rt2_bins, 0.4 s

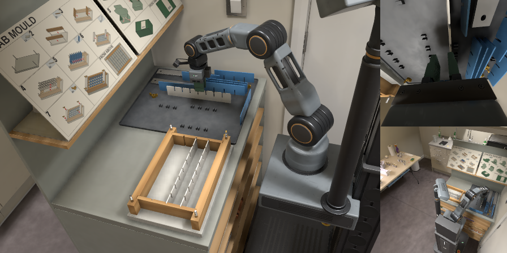R 522 -183 87, 0 0 -100, 10 -99 0, 20. Base. Camera 18 934 968, 34 -66 -67, -92 -37 -10

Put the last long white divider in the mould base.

0 130 117 125 127 128 120 200 128 128 128
